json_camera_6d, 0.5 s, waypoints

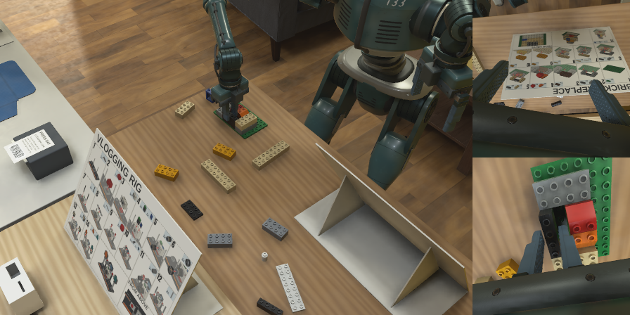R -18 -135 1621, 0 69 73, 77 -47 43, 21. L 409 -105 1081, 0 68 74, 33 69 -64, 110. Base. Camera 1144, 0 -68 -73
{"right": {"position": [-0.018, -0.135, 1.621], "rotation": [-0.637, -0.560, 0.530, 0.771, -0.465, 0.435], "gripper": 0.021}, "left": {"position": [0.409, -0.105, 1.081], "rotation": [0.945, -0.241, 0.221, 0.327, 0.695, -0.641], "gripper": 0.110}, "base": [0.000, 0.000, 0.000]}

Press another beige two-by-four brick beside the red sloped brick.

{"right": {"position": [-0.023, -0.150, 1.608], "rotation": [-0.638, -0.559, 0.531, 0.770, -0.467, 0.434], "gripper": 0.021}, "left": {"position": [0.409, -0.105, 1.081], "rotation": [0.945, -0.241, 0.220, 0.327, 0.694, -0.641], "gripper": 0.110}, "base": [0.000, 0.000, 0.000]}
